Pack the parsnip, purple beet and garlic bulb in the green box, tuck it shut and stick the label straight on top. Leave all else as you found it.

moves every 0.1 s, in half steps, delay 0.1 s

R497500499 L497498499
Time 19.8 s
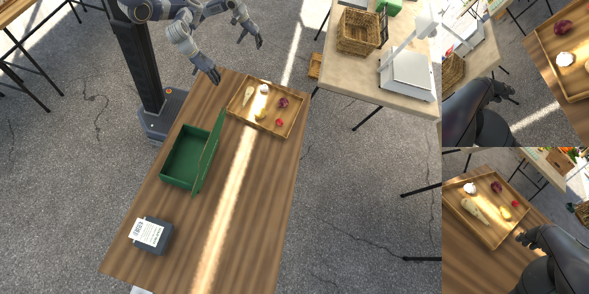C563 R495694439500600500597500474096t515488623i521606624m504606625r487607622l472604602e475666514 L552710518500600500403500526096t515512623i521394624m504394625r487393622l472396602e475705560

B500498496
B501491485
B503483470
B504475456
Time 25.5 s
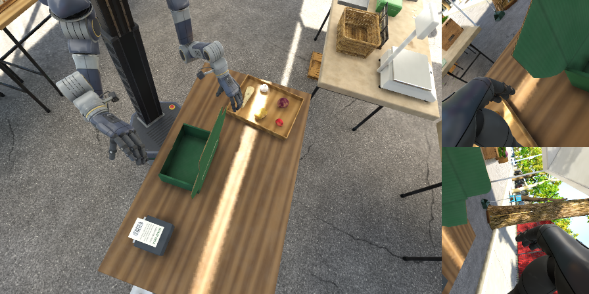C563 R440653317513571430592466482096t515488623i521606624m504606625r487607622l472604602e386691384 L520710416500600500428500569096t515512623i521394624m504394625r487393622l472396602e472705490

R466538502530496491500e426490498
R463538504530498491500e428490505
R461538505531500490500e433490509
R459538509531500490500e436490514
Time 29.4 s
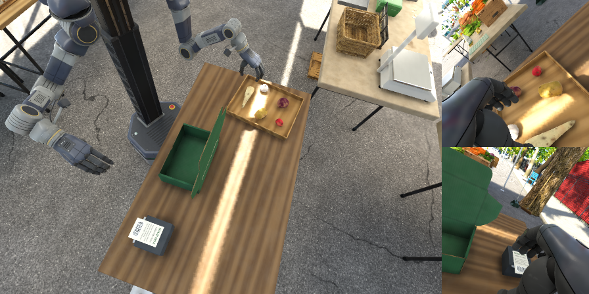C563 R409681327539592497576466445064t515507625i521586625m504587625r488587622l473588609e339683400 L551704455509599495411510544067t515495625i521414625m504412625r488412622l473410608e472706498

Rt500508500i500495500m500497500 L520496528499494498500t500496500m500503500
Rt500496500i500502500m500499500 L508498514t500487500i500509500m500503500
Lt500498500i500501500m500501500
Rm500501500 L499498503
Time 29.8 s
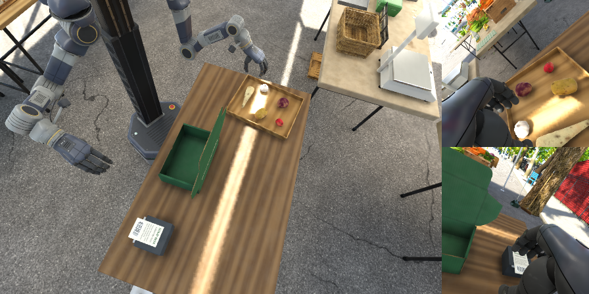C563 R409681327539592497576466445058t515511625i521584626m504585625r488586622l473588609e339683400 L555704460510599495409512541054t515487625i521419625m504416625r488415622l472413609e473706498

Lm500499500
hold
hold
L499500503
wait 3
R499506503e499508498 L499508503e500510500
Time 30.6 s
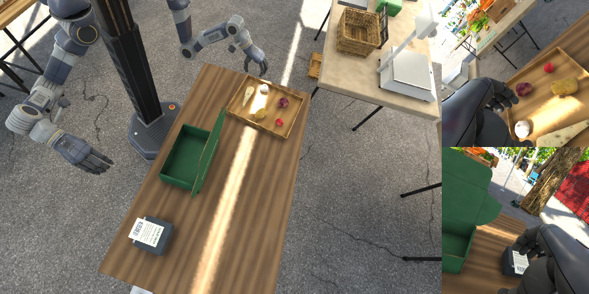C563 R409681327539592497576466445063t515508625i521586626m504585625r488586622l473588609e339683400 L555704460511599495409512541060t515491624i521416625m504416625r488415622l472413609e473706499

R499522503e499522498 L499522503e500524500
R499538503e502536499 L499538503e498536501
R501548502e504544502 L499548503e493542504
R501546502e503544501 L499548503e495542503
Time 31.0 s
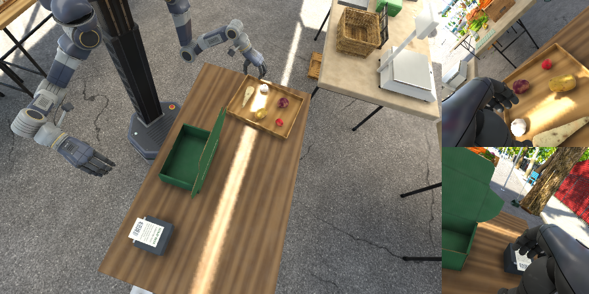C563 R409688327538592497577466445063t515508625i521586626m504585625r488586622l473588609e339688400 L555710461511599495409512541060t515491624i521416625m504416625r488415622l472413609e473711499

R499540503e502540499 L499542503e498542501
R499538503e499540498 L499538503e500540500
R499536503e499538498 L501536502e502540499
R499534503e501538497 L501536502e502540499
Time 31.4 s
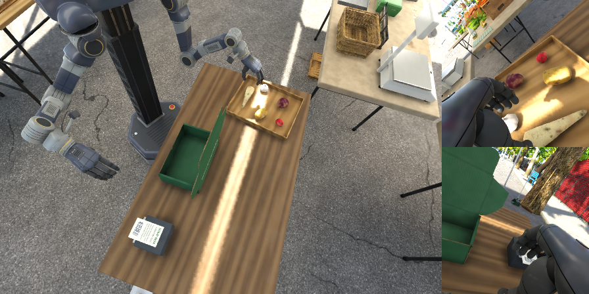C563 R409697327539592497577466445063t515508625i521586626m504585625r488586622l473588609e340698401 L555720461511599495409512541060t515491624i521416625m504416625r488415622l472413609e472720499

R499532503e500536496 L499534503e503538498
R499522503e496530493 L499524503e507536496
hold
hold
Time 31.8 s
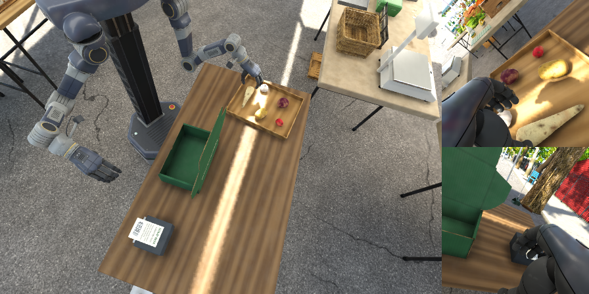C563 R409704327539592497576466445063t515508625i521586626m504585625r488586622l473588609e339705400 L555726461511599495409512541060t515491624i521416625m504416625r488415622l472413609e473728499

hold
hold
hold
L500516504500498500500
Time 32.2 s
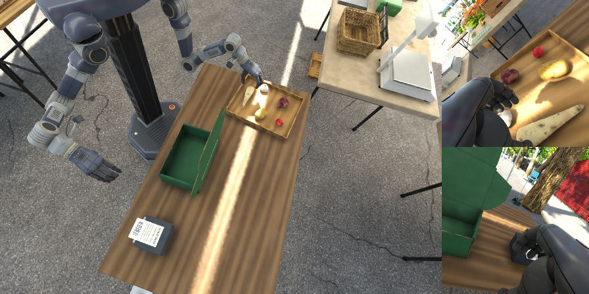C563 R409703327539592497576466445063t515508625i521586626m504585625r488586622l473588609e339706400 L555726461511599495409512541060t515491624i521416625m504416625r488415622l472413609e473729499

L501534506500496500500
L502552508500496500500
L502562508501496497500t500497500i500503500m500503500r500503500l500503500
L501558506t500495500i500502500m500501500
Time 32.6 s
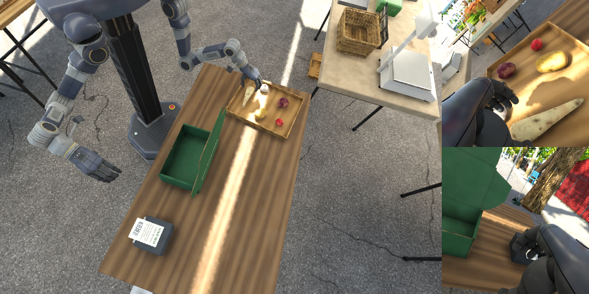C563 R409703327539592497576466445063t515508625i521586626m504585625r488586622l473588609e339706400 L555735462511599495408512538060t515491624i521416625m504416625r488415622l472413609e469730501

L499548503t500497500i500502500m500503500
L499534503t500496500i500502500
L499522503t500501500i500501500
Lt500501500
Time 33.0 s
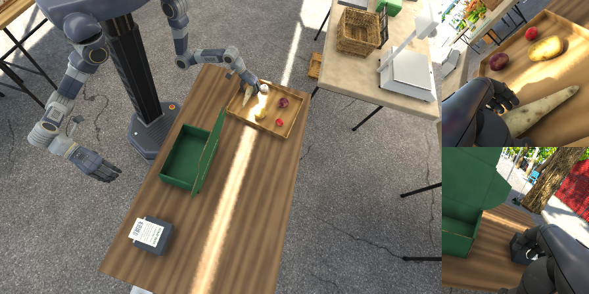C563 R409703327539592497576466445063t515508625i521586626m504585625r488586622l473588609e339706400 L555744462512599496408513538052t515486625i521419625m504419625r488418622l472416609e463731505

hold
Lt500497500i500504500m500504500r500504500l500504500
Lt500489500i500512500m500512500r500512500l500512500
Li500512500m500512500r500512500
Lt500489500i500512500m500512500r500512500l500511500
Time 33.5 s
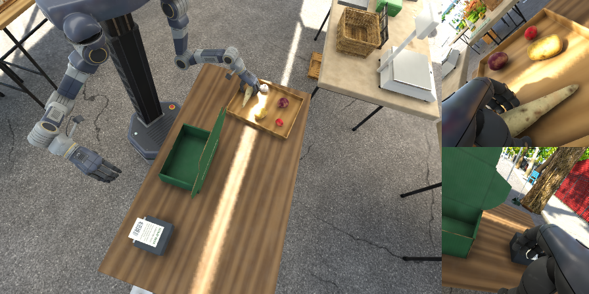C563 R409703327539592497576466445063t515508625i521586626m504585625r488586622l473588609e339706400 L555745462512599496408513538045t515484625i521424625m504423625r488422622l472421609e463731505

Lt500490500i500510500m500511500r500511500l500510500
Lt500496499i500501499m500500499r500501500l500505500
Lt500490497i500502498r500502499
L499504503t500484495i500504498m500499498r500503499
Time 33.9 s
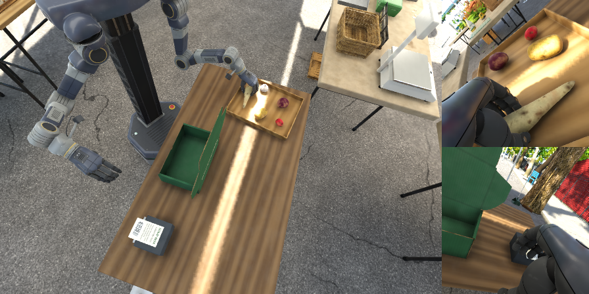C563 R409703327539592497576466445063t515508625i521586626m504585625r488586622l473588609e339706400 L556744462512599496408513538031t516479626i521433626m504433626r487433622l472434609e463731505

Lm500502499r500502499l500499500
L501498502i500508499m500505499l500501500
L501492502t499487497i500509498r501503499
L501482502r501503499
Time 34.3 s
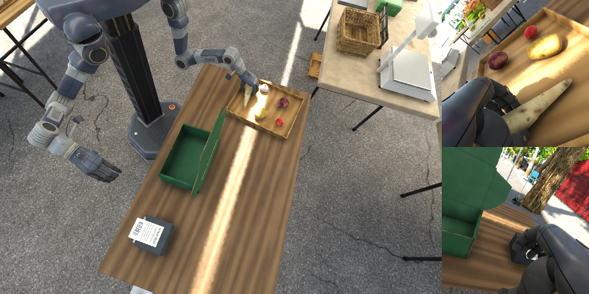C563 R409703327539592497576466445063t515508625i521586626m504585625r488586622l473588609e339706400 L555745462512599496408512538030t516476624i521431625m504431625r487431622l472433609e463731505

L498470501
L498454501
L499442503
L499446503
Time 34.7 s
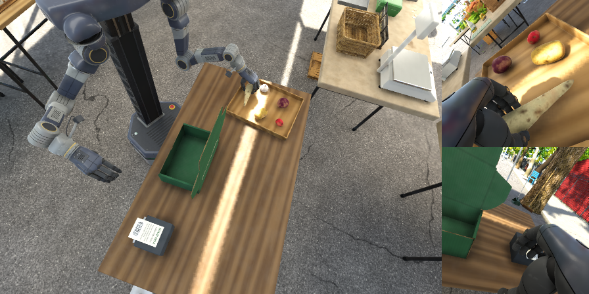C563 R409703327539592497576466445063t515508625i521586626m504585625r488586622l473588609e339706400 L555739462512599496408513538030t516477624i521432625m504432625r488431622l472435609e465731503

L499460503
L501478502
hold
hold
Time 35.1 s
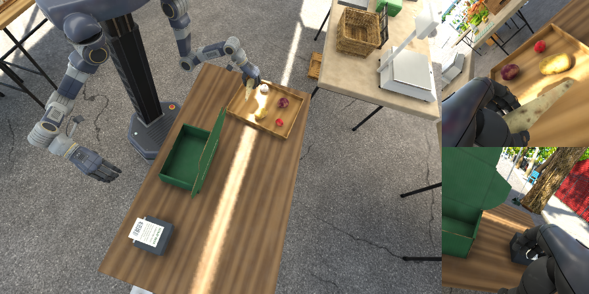C563 R409703327539592497576466445063t515508625i521586626m504585625r488586622l473588609e339706400 L555730462512599496408513538030t516477624i521432625m504432625r488431622l472435609e470730500

L499500503
L498498501
L491494496498502501500
L480488486498504501500
L467478473500508500500
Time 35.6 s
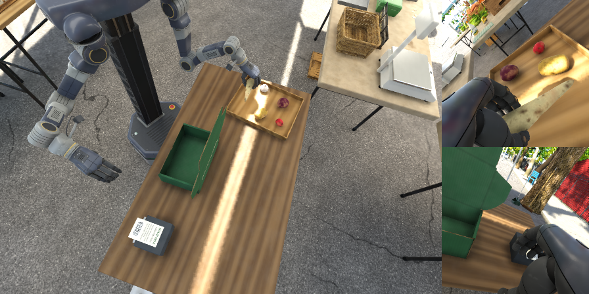C563 R409703327539592497576466445063t515508625i521586626m504585625r488586622l473588609e339706400 L554729461511599495409512539030t516477624i521432625m504432625r488431622l472435609e470730500

L453468461500514500500
L439460451500516500500
L432460443500518500500
L428464441501520502500
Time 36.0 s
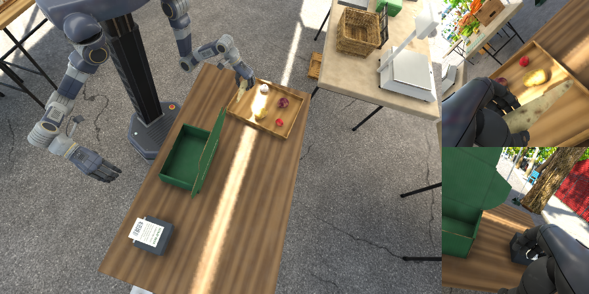C563 R409703327539592497576466445063t515508625i521586626m504585625r488586622l473588609e339706400 L543722451511599494413513548030t516477624i521432625m504432625r488431622l472435609e470729499

L426472440501520502500
L424480437498520501500t498486497i499507498m500503499r500502500
L422486435498520501500
L422490435500520500500
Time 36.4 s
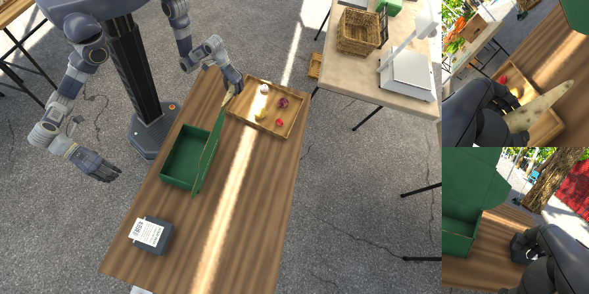C563 R409703327539592497576466445063t515508625i521586626m504585625r488586622l473588609e339706400 L526717437510599493421512561030t515477624i521432625m504432625r488431622l472435609e471729496

L422492435500520500500
L424494434498520501500
L426494433498520501500
L435494429500522500500
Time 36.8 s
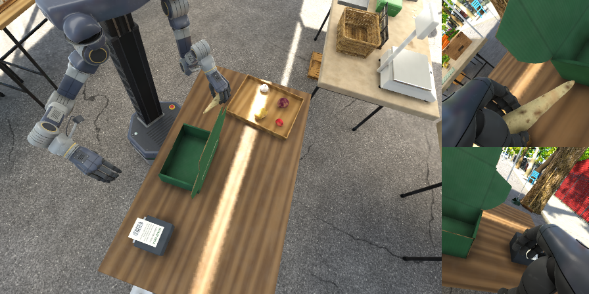C563 R409703327539592497576466445063t515508625i521586626m504585625r488586622l473588609e339706400 L508715422509599491431512572030t514477624i520432625m504431625r488430622l472435609e471728492

L445496421500522500500
L454498413498524501500
L465500409498526501500
L470500406498526501500
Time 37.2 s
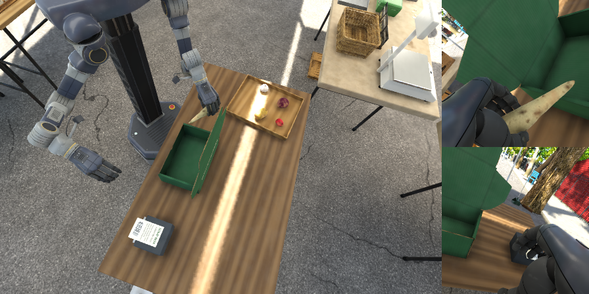C563 R409703327539592497576466445063t515508625i521586626m504585625r488586622l473588609e339706400 L496715404507599490445512583030t514477624i520432625m504431625r488430622l472435609e473725484

L472502405498526501500
L472502405498526501500
L472504405498524501500
L476512407497520499500
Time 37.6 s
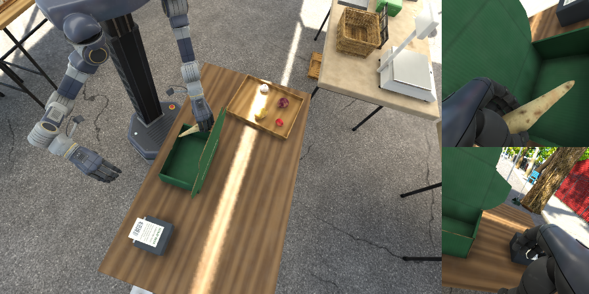C563 R409703327539592497576466445063t515508625i521586626m504585625r488586622l473588609e339706400 L490716382504599490462511592030t514477624i520432625m504431625r488430622l472435609e475719472

L479520412497514499500
L480532418497508499500
L481540420498504501500t501486497r500504499
L483546423
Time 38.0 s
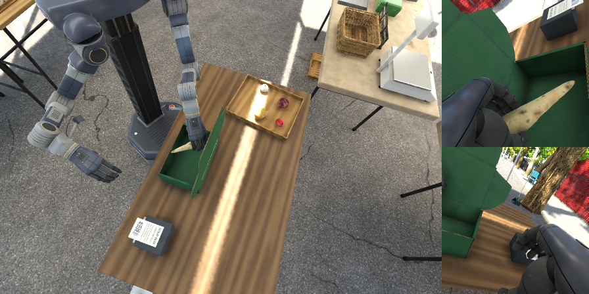C563 R409703327539592497576466445063t515508625i521586626m504585625r488586622l473588609e339706400 L484722362504599489471511595030t514477624i520432625m504431625r488430622l472435609e476712462

L486548427
L487550437497500499500
L489552451
L494554471
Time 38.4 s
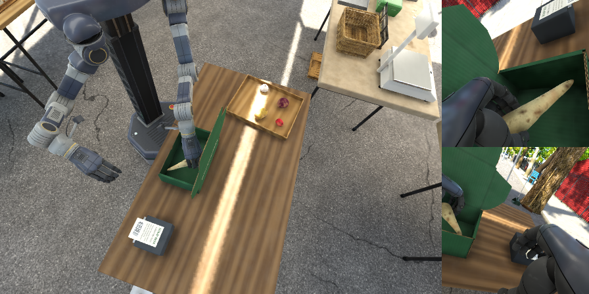C563 R409703327539592497576466445063t515508625i521586626m504585625r488586622l473588609e339706400 L480733346503599489472511595030t515477624i520432625m504432625r487431622l472435609e473705454

L499552487
L501542494
L500532500
L502520503
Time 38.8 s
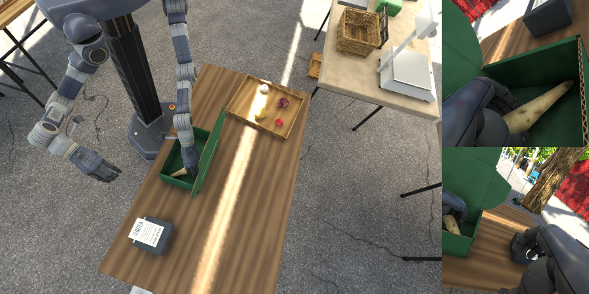C563 R409703327539592497576466445063t515508625i521586626m504585625r488586622l473588609e339706400 L480743343504599489472512595030t515477624i520432625m504432625r487431622l472435609e471703452

L500510504t500489498i500505499r500502499
Lt500496500i500502500m500501500r500501500
Lt500501500i500499500m500499500r500499500l500499500
Lt500502500i500498500m500498500r500498500l500497500
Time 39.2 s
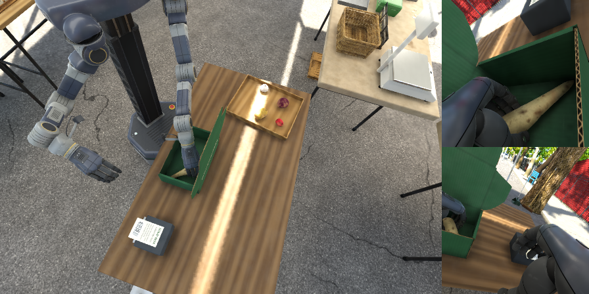C563 R409703327539592497576466445063t515508625i521586626m504585625r488586622l473588609e339706400 L480746343504599488472512595031t515478624i520432625m504431625r487431622l472435609e471704452

Lt500503500i500497500m500496500r500496500l500496500
Lt500504500i500496500m500495500r500495500l500495500
Lt500506500i500494500m500494500r500493500l500488500
Lt500506500
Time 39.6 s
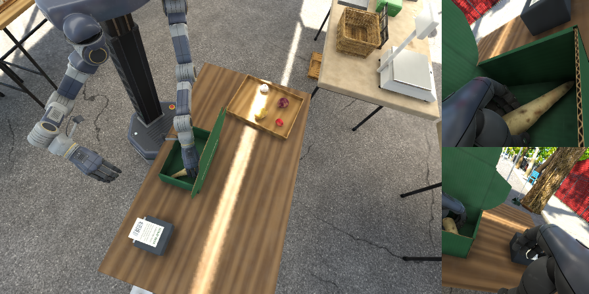C563 R409703327539592497576466445063t515508625i521586626m504585625r488586622l473588609e339706400 L480745343504599488472512595038t515481624i520428625m504427625r487426622l472430609e471704452

Lt500505500
Lt500504500m500499500
hold
Li501499500
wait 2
L501490502t499501500
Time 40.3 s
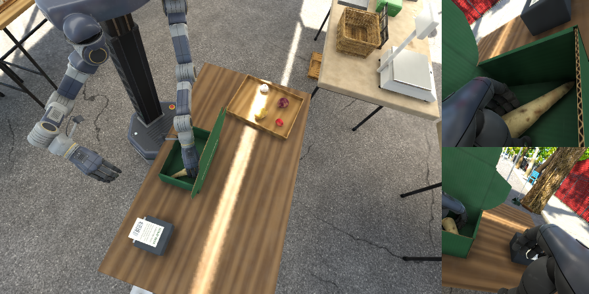C563 R409703327539592497576466445063t515508625i521586626m504585625r488586622l473588609e339706400 L480745343504599488472512595047t515485624i521423625m504423625r487422622l472420609e471703452

L500480504
L501460506t500498500
L501446513
L506436529
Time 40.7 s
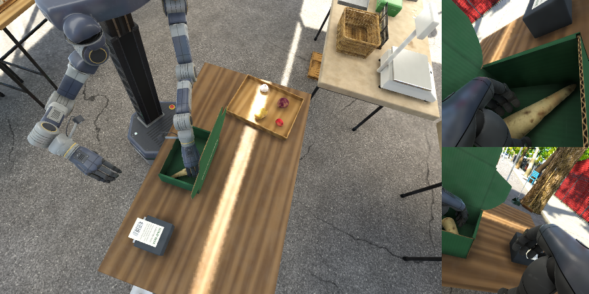C563 R409703327539592497576466445063t515508625i521586626m504585625r488586622l473588609e339706400 L480741343504599488472512595048t515486624i521423625m504423625r487422622l472420609e471703452

L510434548
L516436568t500499500
L518442583t500503500i500496500m500495500r500496500l500496500
L521448591
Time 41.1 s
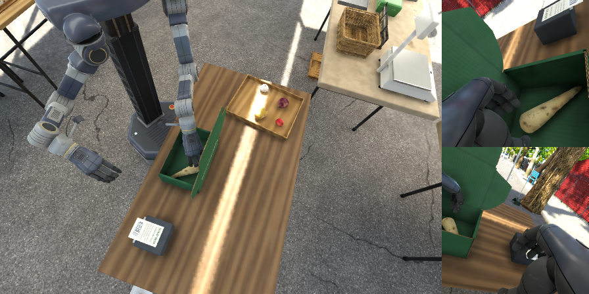C563 R409703327539592497576466445063t515508625i521586626m504585625r488586622l473588609e339706400 L482727353504599488472513595046t515484624i521423625m504423625r487422622l472420609e474708457

L523452594502498499500t500504500i500496500l500496500
L523462599503496501500t500507500i500493500m500494500r500494500l501494500
L525474602501494502500t500504500i500497500m500497500r500497500l501497500
L528484603500492500500t500510500i500490500m500490500r500490500l501494499
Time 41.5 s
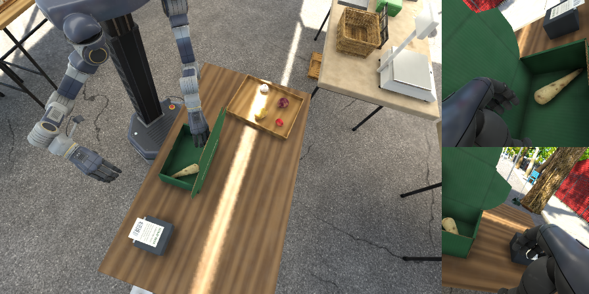C563 R409703327539592497576466445063t515508625i521586626m504585625r488586622l473588609e339706400 L487717373504599488470513595056t515489624i521417625m504417625r487417622l472414610e476715467

L530492606502490499500t500503500i499497500m500497500r500497500l500498499
L531496608503490501500t500510500i499490500m500490500r500490500l500492497
L532498605503490501500t500503500i500497500m500497500r500497500l500496499
L537498599503488501500t500508500i500492500m500492500r500492500l499492497
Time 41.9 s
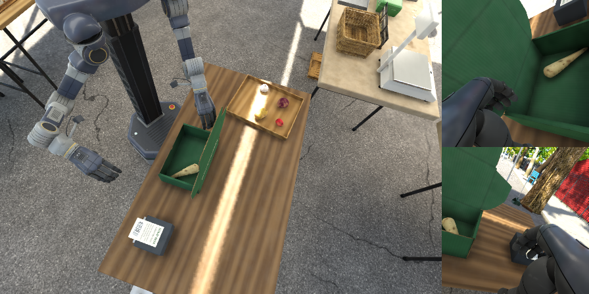C563 R409703327539592497576466445063t515508625i521586626m504585625r488586622l473588609e339706400 L494715395505599488464513592071t515496624i521410625m504410625r487409622l473409608e475723479

L547500591500488500500
L560504576500490500500
L575506562503492501500
L589508549503494501500
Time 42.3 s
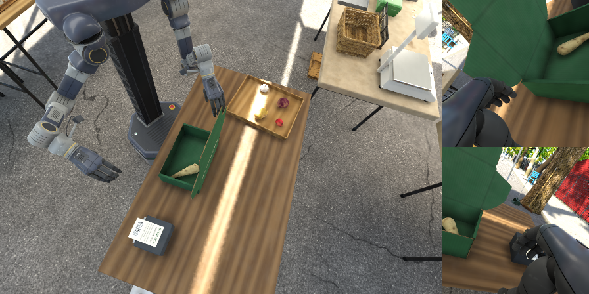C563 R409703327539592497576466445063t515508625i521586626m504585625r488586622l473588609e339706400 L504715414506599488456513589087t515504624i521402625m504402625r487402622l472401605e473727489

L599510538500494500500
L603510533500492500500
L603508533499492498500
L601508534499492498500
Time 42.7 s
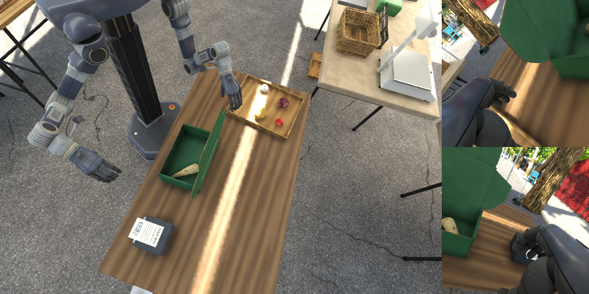C563 R409703327539592497576466445063t515508625i521586626m504585625r488586622l473588609e339706400 L526717423506599490451512587087t515504624i521401625m504402625r487402622l472401605e478726490

L603510533500492500500
L603510533500492500500
L601510534499492498500
L601510534499494498500
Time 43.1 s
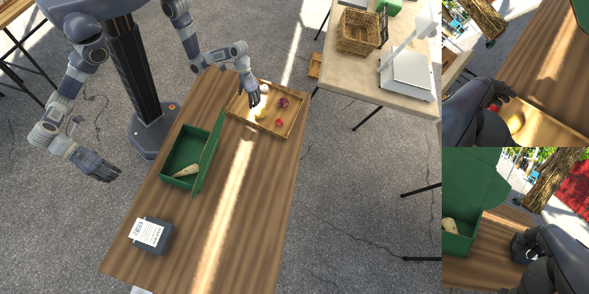C563 R409703327539592497576466445063t515508625i521586626m504585625r488586622l473588609e339706400 L548719429506599490447512584087t515504624i521401625m504402625r487402622l472401605e486723489

L601508534499494498500
L603508533502492499500
L600510533502492499500
L600510533499492498500
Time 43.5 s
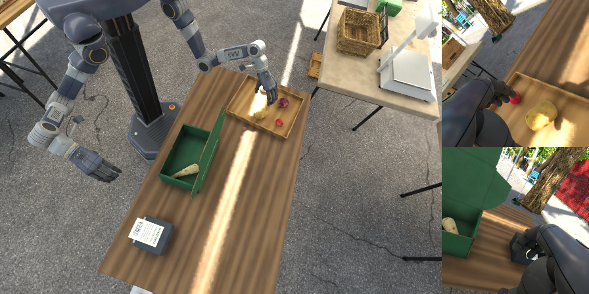C563 R409703327539592497576466445063t515508625i521586626m504585625r488586622l473588609e339706400 L571722436507599491442512581087t515504624i521401625m504402625r487402622l472401605e497716488

L600508533499492498500
L589508530499494498500
L574506525499494498500
L554504519
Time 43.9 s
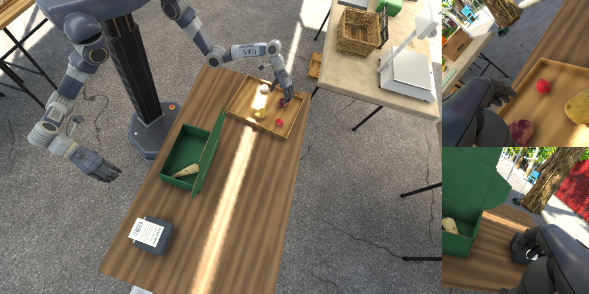C563 R409703327539592497576466445063t515508625i521586626m504585625r488586622l473588609e339706400 L593724442507599491438512578087t515504624i521402625m504402625r487402622l472401605e508707488

L533502512
L515500505501498497500
hold
hold
